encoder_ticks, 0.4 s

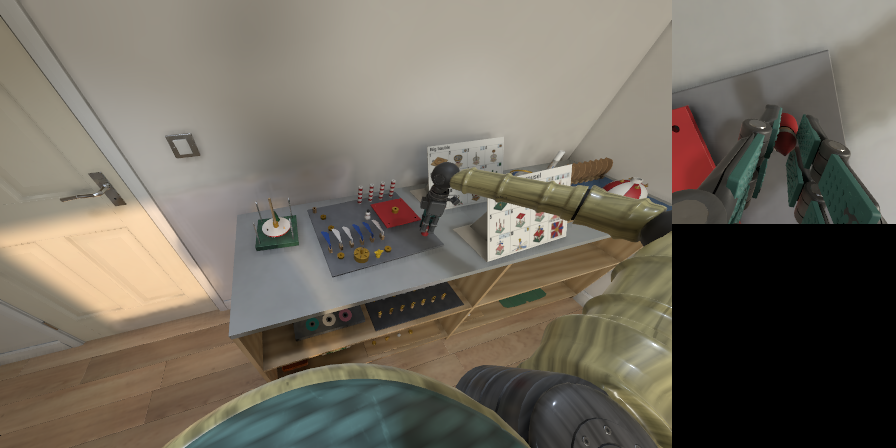R joints 111 83 59 104 90 80 -35, 615 -605 872, -1 0 -100, -83 56 1, 17. Torso joints 634. Base. Head -21 42. Camera 128 -33 1488, 69 -26 -68, -35 -94 0
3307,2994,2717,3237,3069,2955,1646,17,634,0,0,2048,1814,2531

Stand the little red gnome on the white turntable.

3308,2911,2746,3269,3099,2971,1762,13,632,0,0,2048,1814,2531
